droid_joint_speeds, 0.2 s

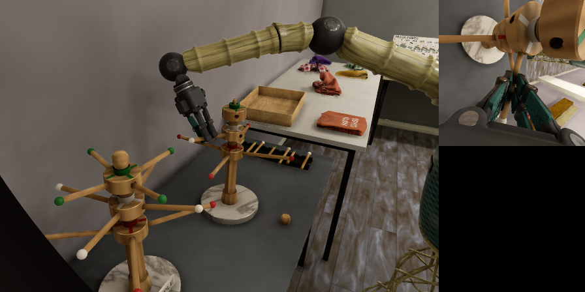R joints 111 -6 51 49 -25 -101 144, 804 159 325, -53 1 -85, -83 21 52, 10. Torso joints 619. Camera 331 903 756, 44 -76 -47, -86 -51 2

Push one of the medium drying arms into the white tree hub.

[0.43, 0.07, -0.19, 0.69, -0.24, 0.78, 0.31, 1.00, 0.000]
